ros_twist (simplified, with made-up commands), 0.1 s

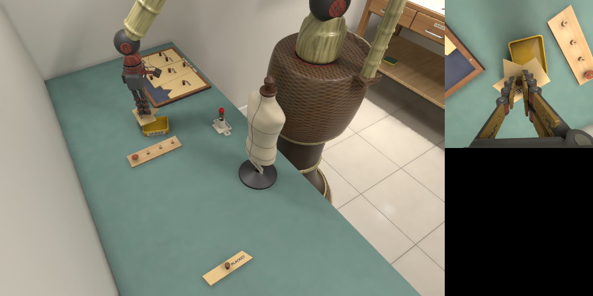R 668 -203 86, 0 1 -100, 47 88 1, 12. Base. Camera 790 725 852, -29 -59 -75, -89 45 -1

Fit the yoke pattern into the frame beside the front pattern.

twist: {linear: {x: -0.178, y: -0.267, z: -0.005}, angular: {x: 0.00, y: 0.00, z: 0.00}}
gripper: {position: 0.007}
cmd_vel: {linear: {x: 0.000, y: 0.000}, angular: {z: 0.00}}
